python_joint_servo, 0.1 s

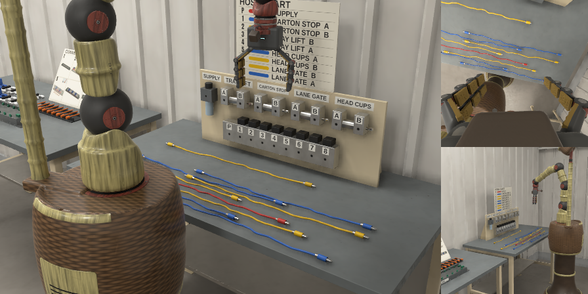R joints 37 -3 19 104 0 61 -37, 405 -286 405, 0 0 -100, 0 -100 0, 132. Torso joints 340. Base. Camera -930 -726 805, 85 37 -38, 39 -92 -2
arm.servo_j([0.653, -0.052, 0.326, 1.808, 0.001, 1.059, -0.654])
arm.gripper.move(0.132)
torso.move(0.340)
base.move(0.000, 0.000, 0.000)

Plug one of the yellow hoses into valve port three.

arm.servo_j([0.649, -0.031, 0.332, 1.796, 0.002, 1.045, -0.632])
arm.gripper.move(0.092)
